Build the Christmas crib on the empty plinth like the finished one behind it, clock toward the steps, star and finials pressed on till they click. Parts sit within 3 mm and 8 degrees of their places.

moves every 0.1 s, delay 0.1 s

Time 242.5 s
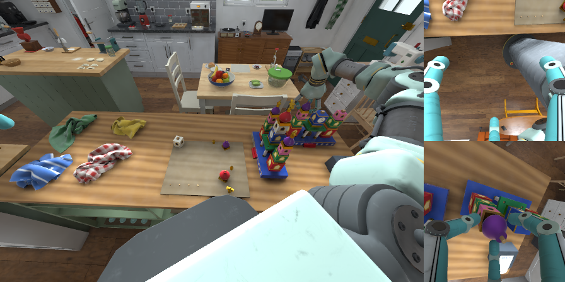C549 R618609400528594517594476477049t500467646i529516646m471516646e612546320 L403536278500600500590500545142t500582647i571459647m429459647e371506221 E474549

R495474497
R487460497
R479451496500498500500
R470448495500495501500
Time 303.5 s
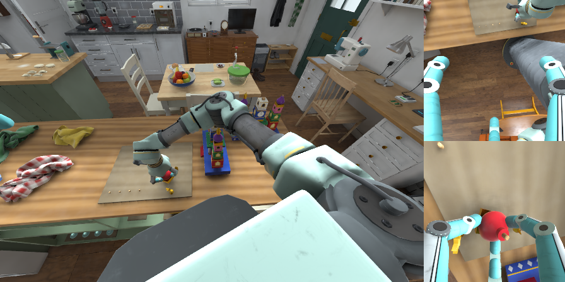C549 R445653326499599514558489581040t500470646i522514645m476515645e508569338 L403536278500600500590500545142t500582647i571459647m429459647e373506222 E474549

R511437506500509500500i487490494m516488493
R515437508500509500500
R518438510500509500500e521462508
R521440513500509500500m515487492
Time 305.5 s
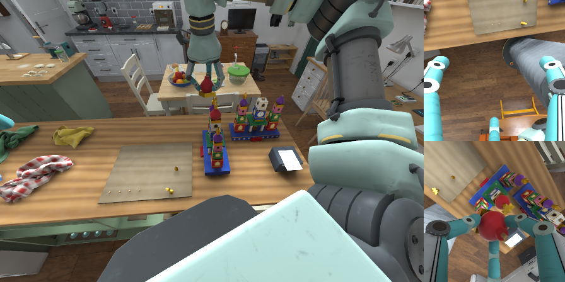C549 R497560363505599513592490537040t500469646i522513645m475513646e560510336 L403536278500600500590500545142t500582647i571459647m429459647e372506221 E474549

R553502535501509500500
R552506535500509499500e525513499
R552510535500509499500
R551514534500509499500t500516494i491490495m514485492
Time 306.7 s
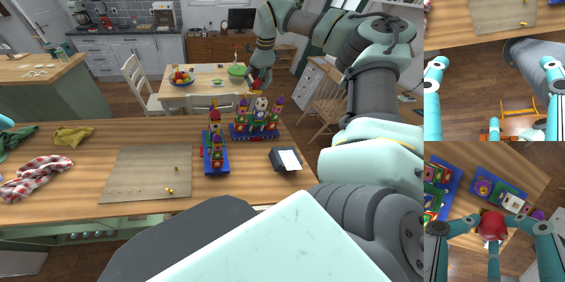C549 R551581402510599511599490504041t500468646i523512645m475513646e584527336 L403536278500600500590500545142t500582647i571459647m429459647e372506221 E474549

R532526521501508500500
R526523517501507500500
R518518511
R512514507500502500500
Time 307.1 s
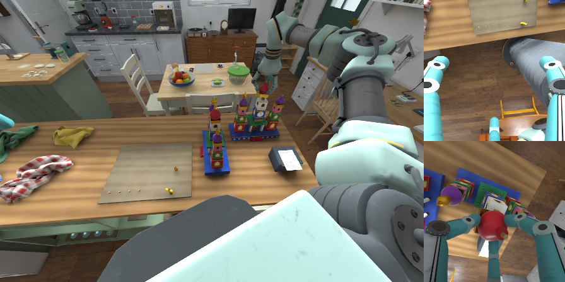C549 R562591409511599511599490495041t500468646i523512645m475513645e584533338 L403536278500600500590500545142t500582647i571459647m429459647e372506221 E474549

R506508502
hold
hold
Rt500517494i493491497m512485493
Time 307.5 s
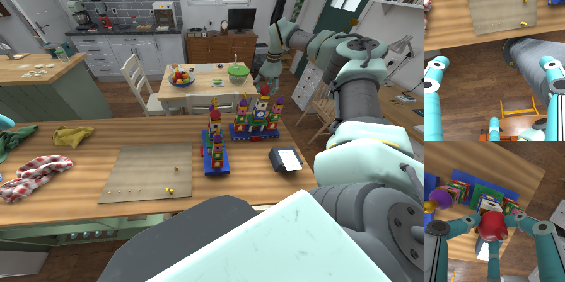C549 R565594412511599511599490493041t500468646i523512645m476513645e583536339 L403536278500600500590500545142t500582647i571459647m429459647e372506221 E474549

hold
R500501498501500499500
R500501497505500497500
R500501495509500495500t500519492i489490495m513490493
R499500494512500494500t500517493i486489493m513494494
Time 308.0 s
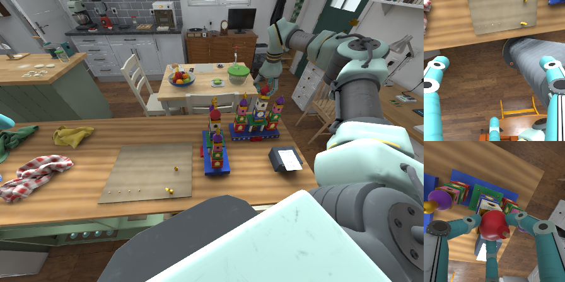C549 R565594412512598513599489493040t500471645i527512646m475506645e584536338 L403536278500600500590500545142t500582647i571459647m429459647e372506221 E474549

R498499493513500493500i483487492m513497496
R498497494513500493500
R498496494512500494500t500513495i482486491m513498496
R498496496509500496500
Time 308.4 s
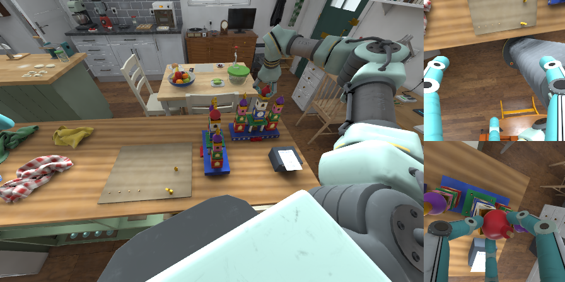C549 R565595411520594528598482490039t500473644i528513647m476506644e591536334 L403536278500600500590500545142t500582647i571459647m429459647e371506221 E474549

hold
Rt500512495i480486490m514498495
hold
hold
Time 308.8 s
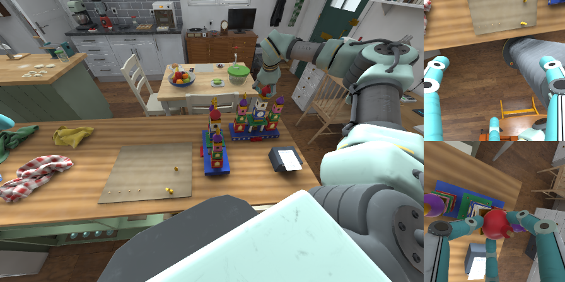C549 R565594410524590535597479489039t500473644i529512647m476507645e594537333 L403536278500600500590500545142t500582647i571459647m429459647e372506221 E474549

Rt500511496i481487491m514499495
hold
R499498497i480487490m515500495
R498497496
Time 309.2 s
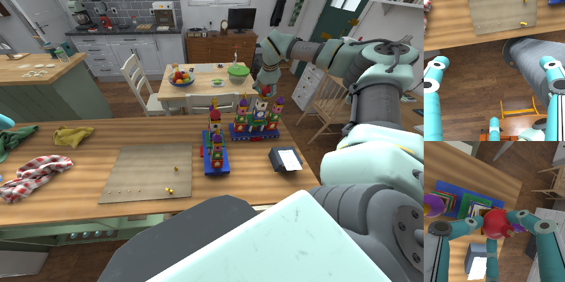C549 R565594410524591535597479489039t500474644i530511647m477508644e594537333 L403536278500600500590500545142t500582647i571459647m429459647e372506221 E474549

Ri478488491
hold
Ri477490490m513499495
hold
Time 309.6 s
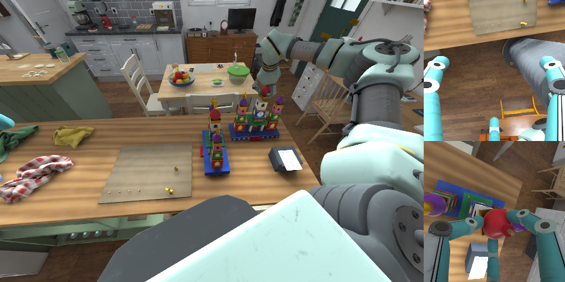C549 R564594410524591535597479489039t500474644i531511647m478510644e594536333 L403536278500600500590500545142t500582647i571459647m429459647e372506221 E474549

Rm514500495
R499499498501499499500
R497500495504497498500
R497502494506496498500
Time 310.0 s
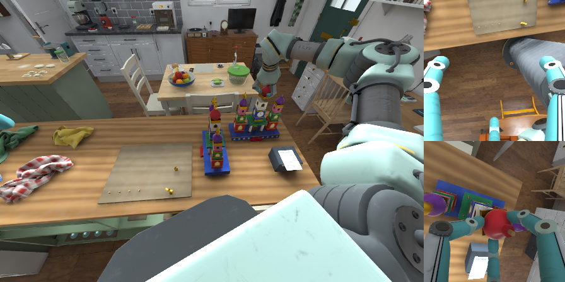C549 R564594410524590536597479489039t500475644i530512647m478511645e594536333 L403536278500600500590500545142t500582647i571459647m429459647e372506221 E474549

R498504495505497499500t500509497i476490490m515500495
R499505497
R499507498
R500508498
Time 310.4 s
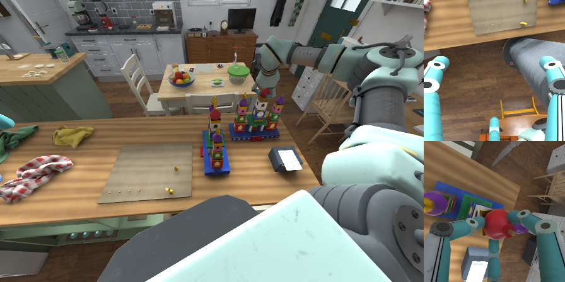C549 R564596409524588541597478491038t500475644i530513647m478512645e597538332 L403536278500600500590500545142t500582647i571459647m429459647e372506221 E474549

R500509499t501507497i475490490m515499495
R501510499
Rt501505498i473491490
Rt501504499m513496496
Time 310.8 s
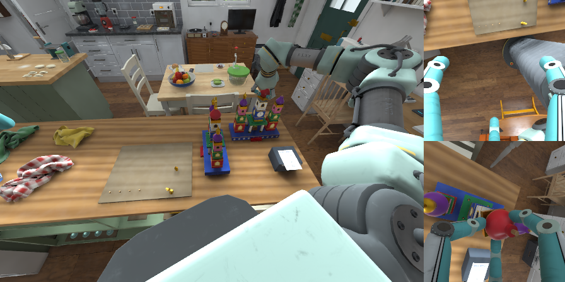C549 R563596410524587543597478491039t500478643i533514647m480515644e597539333 L403536278500600500590500545142t500582647i571459647m429459647e372506222 E474549

Rt501503499i471491489
Rt501503499i471491489m512496496
Rt501502499i471491489
R502505498t501502500
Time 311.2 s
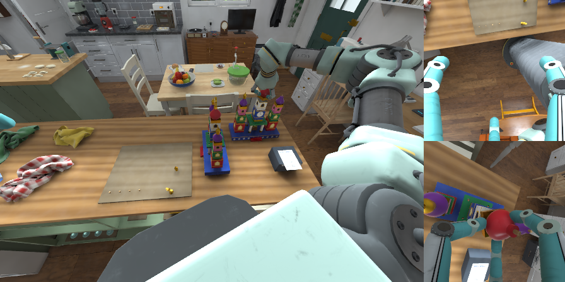C549 R563597410524587543597478491039t500479643i533516647m481516644e596539333 L403536278500600500590500545142t500582647i571459647m429459647e372506222 E474549

R502499498t501502500i470491489
R502495499t501502500i470492489
R501495499t501502499
Rt501503499m515498495
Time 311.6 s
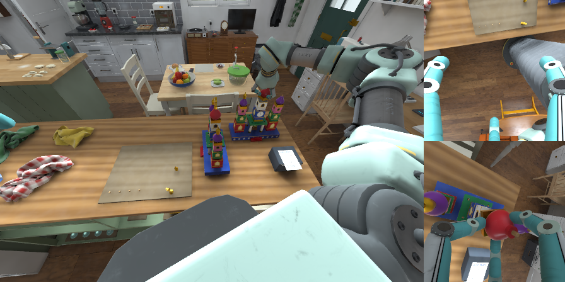C549 R563596409524587542597478491039t500477644i531516647m479514645e597538332 L403536278500600500590500545142t500582647i571459647m429459647e372506222 E474549

Rt501503499i473490488m517499494
Rt501503499m518500494
Rt501503499
R500498499500502499500t501503499i475491489m519499493
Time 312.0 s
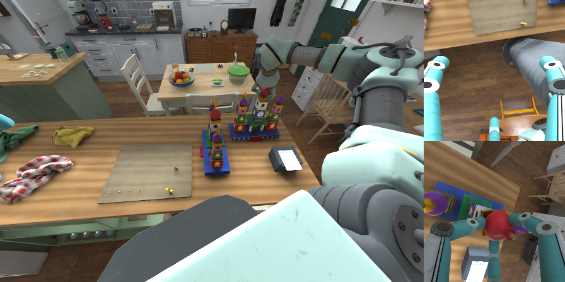C549 R563595409524588541597478491039t500476644i527517646m476513646e597538331 L403536278500600500590500545142t500582647i571459647m429459647e372506221 E474549

R499498500499507498500t501503499
R497497501498512498500t501503499
R496497501498515498500t501503499i475491489
R495496501498516497500t501503499
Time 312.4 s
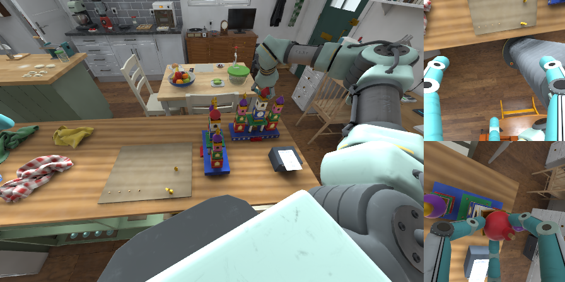C549 R563595409528588538596476484039t500476644i527516646m476513646e593537333 L403536278500600500590500545142t500582647i571459647m429459647e371506221 E474549

R496495501498516497500t501503499
R497495500499513498500t501503499m520499493
R498496499499508499500t501503499
Rt501503499
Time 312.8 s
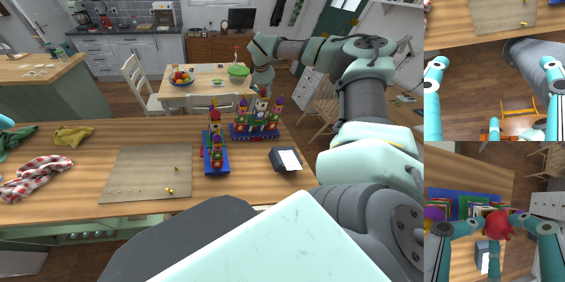C549 R562594410537588530591473468039t500476644i527516646m476513646e585534337 L403536278500600500590500545142t500582647i571459647m429459647e372506221 E474549

Rt501503499
Rt501503499i474491489
Rt501503499
Rt501503499
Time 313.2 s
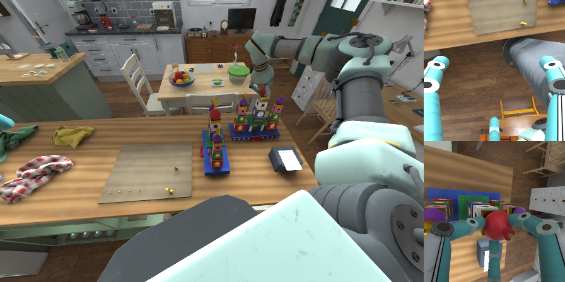C549 R562594410539588528589472464039t500476644i527516646m476513646e583534338 L403536278500600500590500545142t500582647i571459647m429459647e372506221 E474549

Rt501503499i475491489
R500499499t501503499
R501499499t501503499m520498492
Rt501503499
Rt501503499
Rt501503499
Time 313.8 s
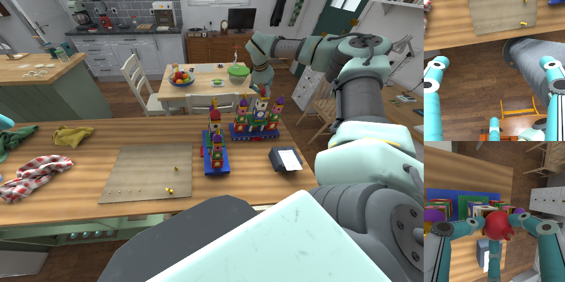C549 R562594410539588528589472464039t500476645i527516646m476513646e583534338 L403536278500600500590500545142t500582647i571459647m429459647e372506221 E474549

Rt501503499
Rt501503499
R500499499500500502500t501502499i474492489
R500499499499499505500t501502499
R501501499499499506500t501503499
R501503499t501503499
